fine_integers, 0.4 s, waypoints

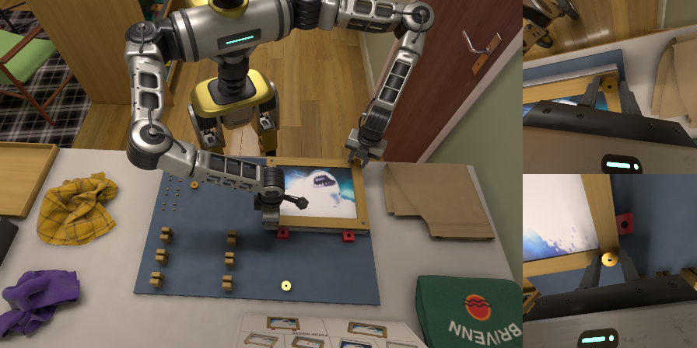R 455 -52 876, 0 -1 -100, 93 -38 0, 34. L 381 295 875, 0 0 -100, 76 66 0, 35. Base. Camera 786 -208 1726, -48 19 -86, 37 93 0
45500,-5208,87600,26042,17492,-109,3408,38106,29506,87506,13038,28571,-56,3460,0,0,0

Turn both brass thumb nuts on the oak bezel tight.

45516,-5243,87539,15614,27289,-73,3408,38096,29514,87499,-1002,31386,-44,3510,-6,4,1
